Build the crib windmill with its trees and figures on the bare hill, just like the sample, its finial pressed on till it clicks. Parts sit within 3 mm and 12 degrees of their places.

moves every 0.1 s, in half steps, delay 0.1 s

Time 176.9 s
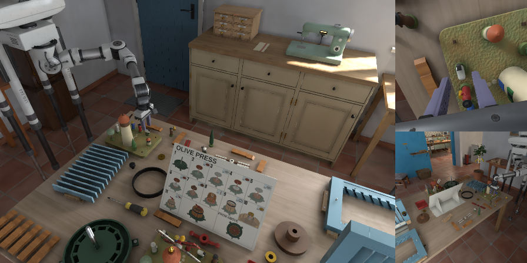C540 R434717527502600499455500411036e391641605

R485416445500510502500
R476432412500514502500
R470454386500520502500
R467470376500522500500
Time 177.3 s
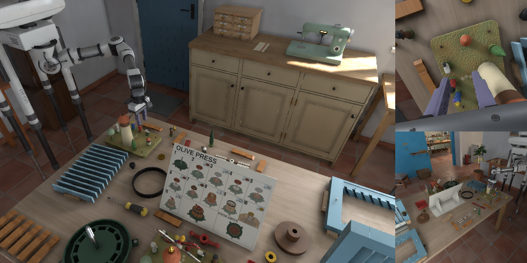C540 R429702508501600499445500417036e393635594

R467484376502522500500
R468490382500520500500
R474496406500516500500
R480500433500510500500
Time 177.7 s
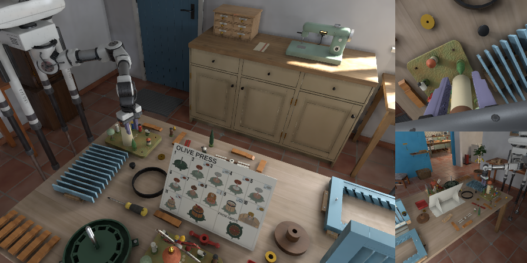C540 R424700488501600500435500424036e396635574

R491502465500506500500
hold
hold
hold
